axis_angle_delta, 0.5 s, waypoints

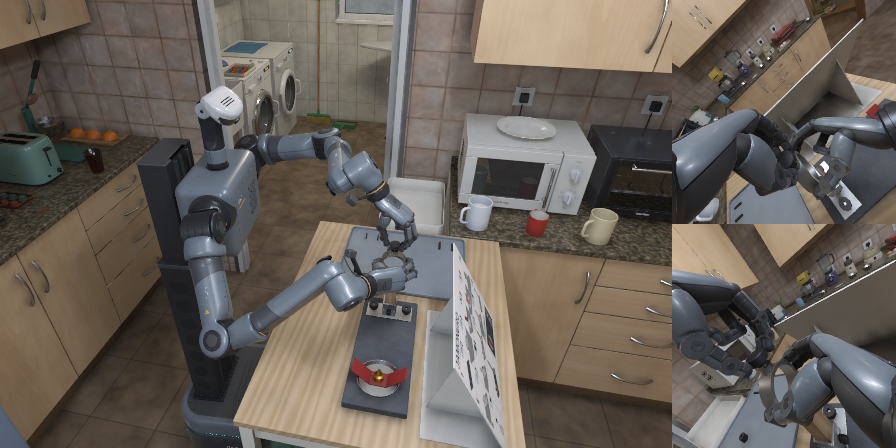R 589 -207 220, 6 95 -31, 100 -6 0, 61, tips 17 8 124, 27 85 125, 6 86 125, -13 42 57. L 589 -202 283, -1 1 -100, -97 24 1, 26, tips 17 -25 123, 25 -67 124, 6 -67 124, -13 -41 67. Base. Camera 552 -1178 1005, -10 82 -56, 99 12 0

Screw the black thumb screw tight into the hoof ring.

right position: 0.1 0.2 0.0; rotation: -0.70 0.70 0.12 0.2; gripper: 4.7; thumb: 0.3 3.4 -0.6; index: -0.1 -1.8 -0.2; middle: 0.0 -1.7 -0.3; ring: 0.0 0.0 0.0
left position: 0.1 0.4 0.0; rotation: -0.01 0.00 -1.00 63.4; gripper: 0.7; thumb: 0.1 -0.7 -0.1; index: 0.0 0.3 -0.1; middle: 0.0 0.2 -0.1; ring: 0.0 0.0 -0.2
base: 0.0 0.0 0.1
